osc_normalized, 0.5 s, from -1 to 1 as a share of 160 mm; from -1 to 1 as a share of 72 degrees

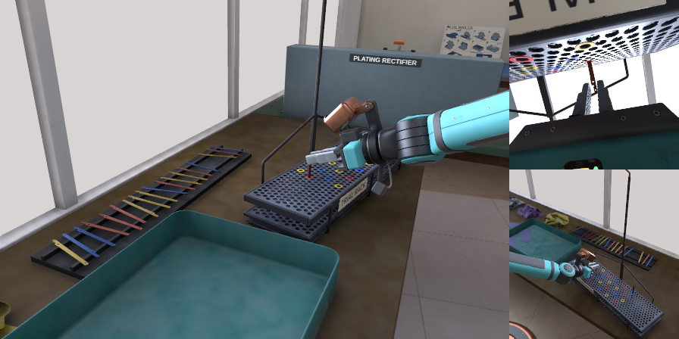R 684 -76 115, 90 22 -37, -25 97 -1, 13. Base. Camera 189 600 438, 65 -65 -39, -70 -72 2

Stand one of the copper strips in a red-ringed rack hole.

[0.009, 0.007, 0.020, -0.040, 0.227, -0.018, 0.76, 0.000, 0.000, 0.000]
